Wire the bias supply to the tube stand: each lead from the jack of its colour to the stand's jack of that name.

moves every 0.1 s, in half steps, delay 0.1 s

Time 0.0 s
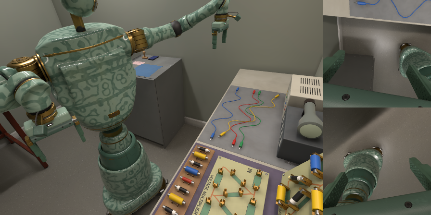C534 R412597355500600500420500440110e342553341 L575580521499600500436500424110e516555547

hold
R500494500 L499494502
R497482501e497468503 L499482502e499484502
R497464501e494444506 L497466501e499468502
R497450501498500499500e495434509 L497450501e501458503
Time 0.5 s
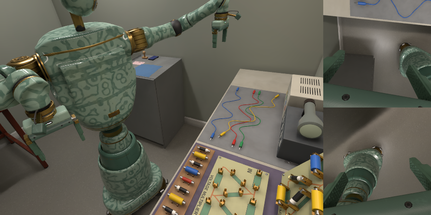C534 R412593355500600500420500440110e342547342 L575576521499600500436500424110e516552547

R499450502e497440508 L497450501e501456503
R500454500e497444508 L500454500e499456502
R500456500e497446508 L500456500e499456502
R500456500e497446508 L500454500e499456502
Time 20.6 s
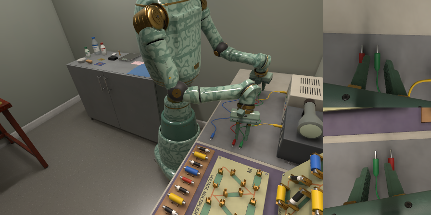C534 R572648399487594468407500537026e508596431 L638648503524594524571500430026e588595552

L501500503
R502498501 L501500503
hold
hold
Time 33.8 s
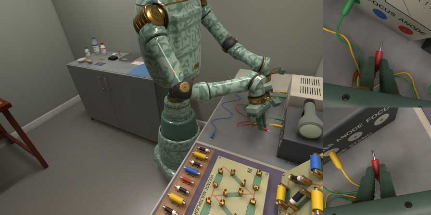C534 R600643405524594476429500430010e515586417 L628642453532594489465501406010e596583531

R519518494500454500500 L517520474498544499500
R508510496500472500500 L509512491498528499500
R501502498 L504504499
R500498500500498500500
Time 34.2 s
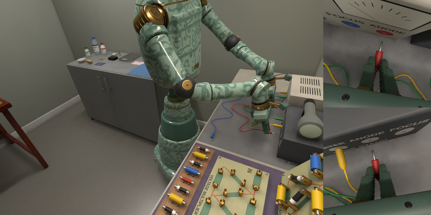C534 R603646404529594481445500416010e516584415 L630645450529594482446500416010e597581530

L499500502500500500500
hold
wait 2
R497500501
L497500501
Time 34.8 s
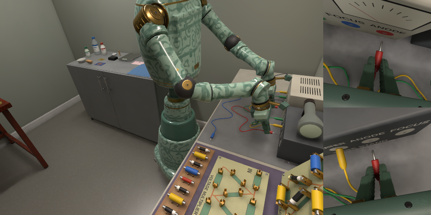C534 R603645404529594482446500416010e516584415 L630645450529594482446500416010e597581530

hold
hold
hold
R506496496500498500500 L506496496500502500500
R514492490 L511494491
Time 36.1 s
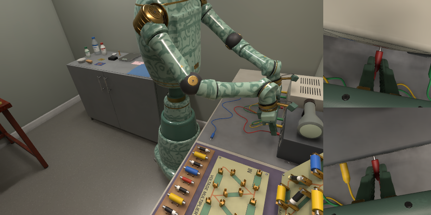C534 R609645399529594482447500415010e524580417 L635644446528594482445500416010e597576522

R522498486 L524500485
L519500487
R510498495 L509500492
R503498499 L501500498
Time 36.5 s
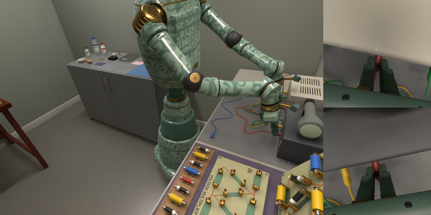C534 R609645399528594483447501415010e524580417 L636644446528595483446500416010e597575521

R497498501 L497500501e510508520
R495498503 L495500503
L495498503
R497498503
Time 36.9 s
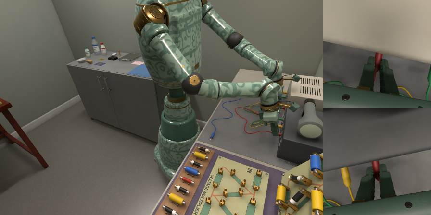C534 R609645399529594482447501415010e522581416 L636645446529594481445500416010e599576523

L495498503
hold
L497498501
hold
hold
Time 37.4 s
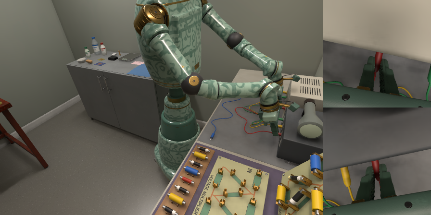C534 R609645399530594482447501415010e522581416 L636645446529594481445500416010e598576523

hold
R494498504500500500516 L497498501500500500516
hold
hold
hold
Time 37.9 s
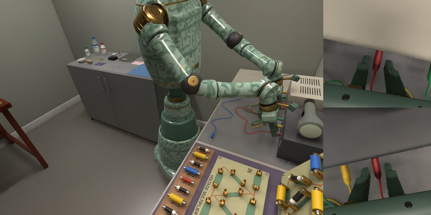C534 R608645399530594482447500415026e522581416 L636644446529594481445500416026e598576523

R500498500 L499498502
R495486503 L494484506
R485468506 L484468516
R461458515500518500500 L471458543500482500500
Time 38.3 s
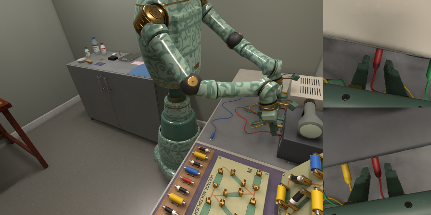C534 R607642400530594482447501415026e520582415 L635641447529594481445500416026e600577527

R436456521502540501500 L459458573500462500500
R411468527502552501500 L454468599500450500500
R398480527501554503500 L453482615500446500500e484548587
R392494527499556502500 L453496621500444500500e473546586
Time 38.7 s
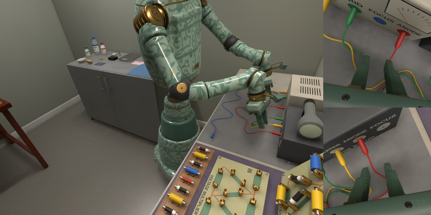C534 R591635405523594474423501436026e507588415 L626635466533594490474499404026e598586543

R390502526499556502500 L456506625500444500500e464544583
R391510525502556501500e429532525 L459512623502444501500
R389516522501556503500e429530529 L461516624503446499500
R389524522501556503500 L461524624503446499500
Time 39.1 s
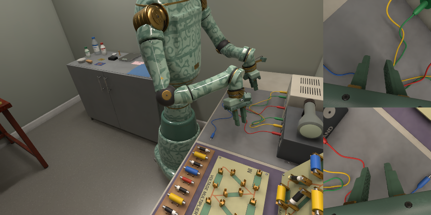C534 R569636411511594468404501471026e492595420 L618636491534594503513499401026e590595561

R393530523501556503500 L463528623502446501500
R403536520499556502500 L466534613502444501500
R414540518499556502500e450518549 L471540600503444499500e430520552
R439540511501556503500e474518552 L478540573501446498500e418526519
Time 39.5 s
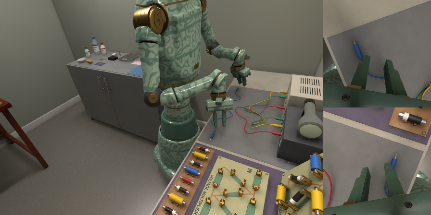C534 R549643415498594466400501510026e479600429 L611643514530594516550499413026e577599576

R465534505501554503500e501524568 L485536544500448500500e417528483
R484522505499538502500e512520559 L492526523502462501500e444520473
R495510503 Le476508484
hold
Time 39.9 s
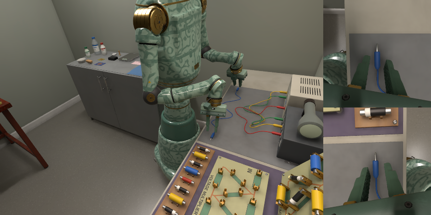C534 R544648416488594468407500536026e479603439 L609648521524594524571500429026e565603573

hold
hold
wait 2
R503498499 L501498496
hold
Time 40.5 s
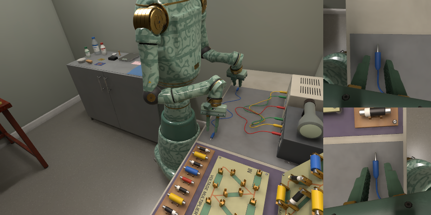C534 R544648416488594468407500536026e479603439 L609648520524594524570500429026e565603573

hold
hold
R504514501502506501500e508504513 L499514502500494500500e492502493
R506528502502510501500e515506524 L500528500500490500500e484506486
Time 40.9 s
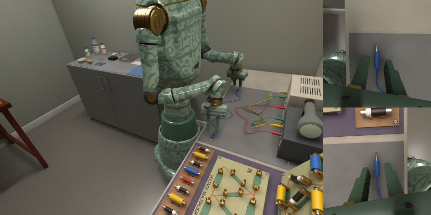C534 R544648416488594468407500536026e480603440 L610648520524594524571500429026e565604572

R506532502500508500500 L500534500500492500500e482506485
R501530503 L500530500e486504491
R500522500 L499522502e494502498
R500514500 L500514500
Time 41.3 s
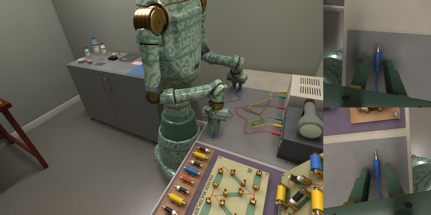C534 R545655416486594469409500540026e481604441 L610655520523594525574500433026e562604570

R500506500
L500504500
hold
R500502500500500500474 L500504500500500500474
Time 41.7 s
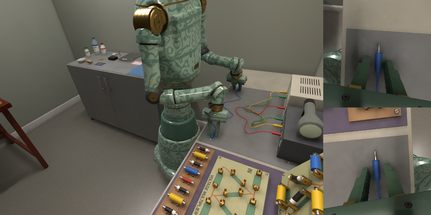C534 R545656416486594469408500540026e481604441 L610656520523594525574500433026e562604570

hold
R500502500
hold
hold
hold
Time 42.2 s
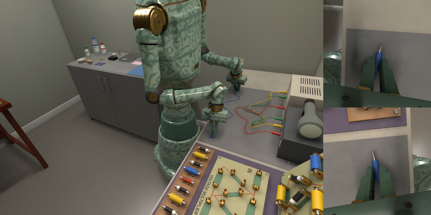C534 R545656416486594469409500540010e481604441 L610656520523594525574500433010e562605570

R504488499500480500500 L504488495500520500500
R510470495500460500500 L507470485500538500500
R525452487500452500500 L516450465500548500500
R543444479500452500500 L523442442502548501500e540492480
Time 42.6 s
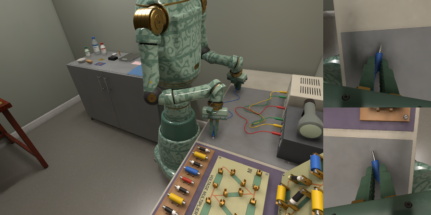C534 R548651415493594466402500519010e479602436 L611650516528594519557499418010e565604572

R561446470500452500500 L532448422502548501500e554490459
R573454465500452500500 L539458410499548502500e559486450
R580466463500450500500 L541468404499548502500e562482447
R584474465501450498500 L539476403499546502500e566474446
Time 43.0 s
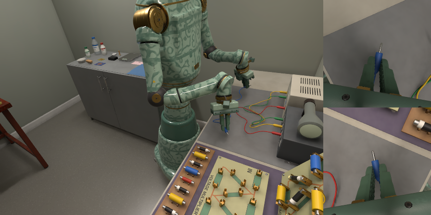C534 R562641408505594466401499484010e488598426 L619641499533594509526501403010e577601562

R585482461501452498500 L541484402500548500500
R587490461501452498500 L544490401497548501500
R585500459499450497500 L546500401497548501500
R583510460499450497500 L547508404497548501500
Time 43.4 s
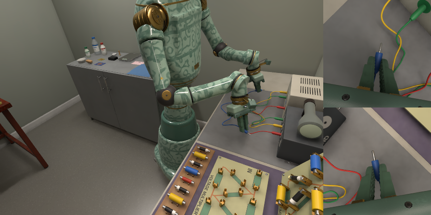C534 R580639400516594470413499450010e499591416 L627639478534594498491501400010e590594549

R575520464500450500500 L546518414497548501500
R565526469500450500500 L545526429497548501500
R546524477499452497500 L537526453498548499500
R528520484499456497500 L527520475498546499500
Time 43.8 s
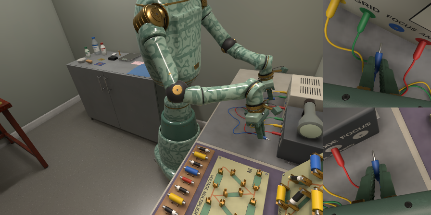C534 R593644393525594478436499423010e508586412 L636644463531594486458501409010e597586540

R511512493501472498500 L514512490498530499500
R503504499501488498500
hold
hold
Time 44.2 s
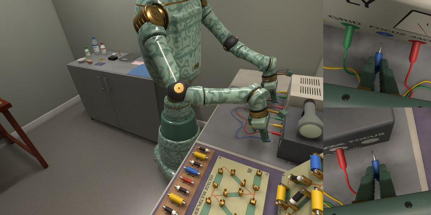C534 R595645392529594481446500416010e508585411 L638646461529594481446500416010e599585540

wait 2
L497500501
R497500501
L497500501
R499500502
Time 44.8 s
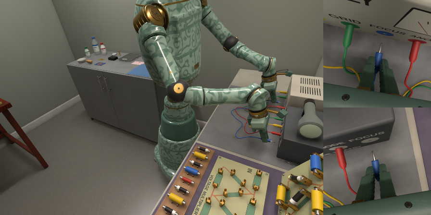C534 R595645392529594481446500416010e508585411 L638646462529594481446500416010e599585540

hold
hold
R500498500 L500498500
R508496494 L506494496
R515494488500498500500 L514492490500502500500
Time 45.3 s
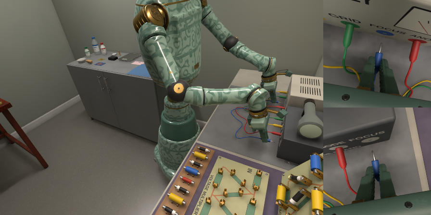C534 R595645392529594481446500416010e509584411 L638646462529594482446500416010e599585540

R517494487 L516494489
R516496491 L516496491
R515498492 L515498492500500500500
R516498491 L516498491
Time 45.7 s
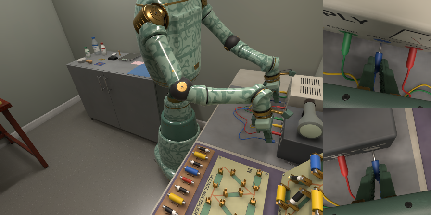C534 R598645389529594482447500415010e513583412 L641645459529594481446500416010e600582537

R519498487 L518500489
R523496487 L521500488
R524496485498500499500 L523500487
R527496484 L524500485
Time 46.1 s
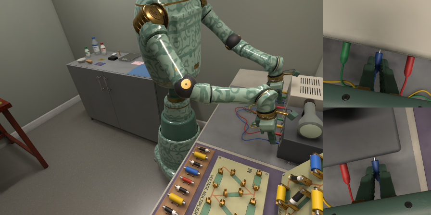C534 R601645388528594482447500415010e518581413 L644645457528594482445500416010e600580532

L522500486
L516500489
R511498493 L511500493
R503498499 L503500499
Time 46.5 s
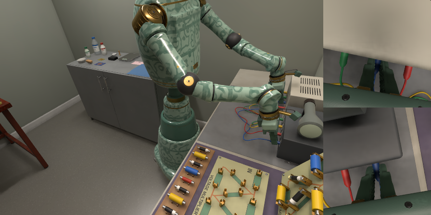C534 R602645387527595483447500415010e519580413 L645645457528594482445501416010e600579531

R497498501 L497500501
R497498503 L495500503
R497498503
L497500503
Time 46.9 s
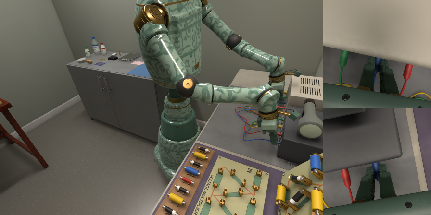C534 R602645387528594482447500415010e517582412 L645645457529594481446500416010e600581533

hold
hold
R497496503500500500522 L497500503502500501522
hold
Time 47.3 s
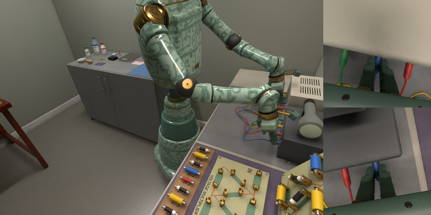C534 R602645387528594482447500415028e517582413 L644645457529594482445500416022e600581533

R497498501
hold
R496488501 L495486503e509498511
R490466505 L490466505
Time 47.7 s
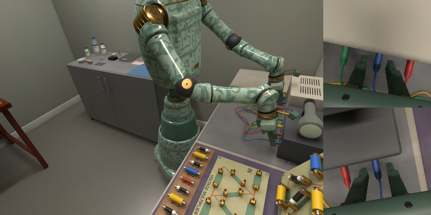C534 R601644387529594482447500415032e516582412 L644644457529594482445501416032e601580534

R472440516e464496475 L474440515
R452416530e444496466 L453418528
R432412540500500500540 L434412541499500502540
R421422547502500501540 L422422550500500500540
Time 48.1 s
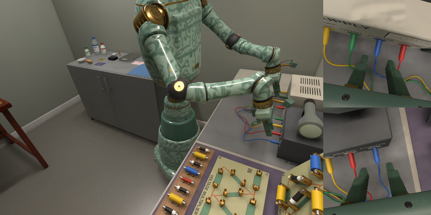C534 R593628393529594481447499415053e505581406 L635629463529594481445500416047e602583544

R426442545502500501540 L428440545500500500540
R444464534502500501538 L444462534500500500538
R466482520 L468482521
R484494509 L486494510
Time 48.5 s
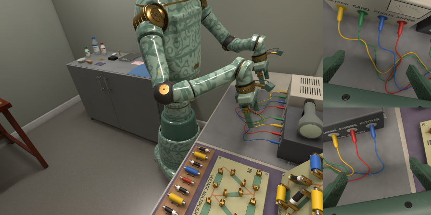C534 R581620400530594482447500415110e495581403 L623620471529594480445500417110e600587551

hold
hold
hold
hold
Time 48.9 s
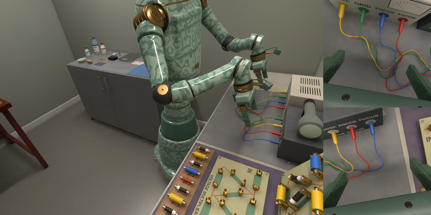C534 R580620401529594482447500415110e494581403 L623620471529594481445500416110e599587551

hold
hold
hold
hold
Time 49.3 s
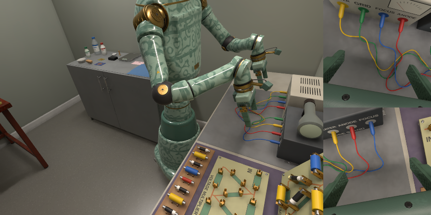C534 R580620401529594482447500415110e494581403 L623620471529594481445500416110e599587551

hold
hold
hold
hold
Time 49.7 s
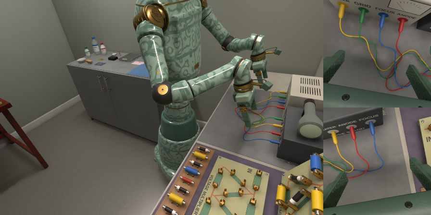C534 R580620401529594482447500415110e494581403 L623620471529594481445500416110e599587551

done
